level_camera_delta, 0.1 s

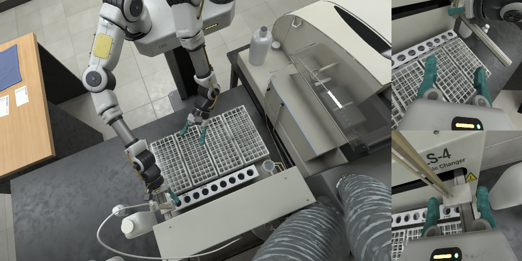R -209 850 5, 30 58 -75, -93 0 -37, 72. L -103 794 248, -38 55 -74, -89 -1 45, 72. Camera 1072, -11 94 33, 99 11 0

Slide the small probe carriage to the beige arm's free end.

R500500500500500500460 L500500500
